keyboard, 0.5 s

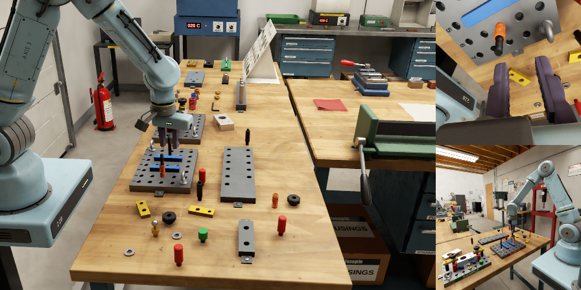R -139 476 950, 0 100 -1, 96 0 -29, 26. Base. Camera 600, 1 45 89, 100 -2 0

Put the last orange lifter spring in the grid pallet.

> d110 f3 s38 e9
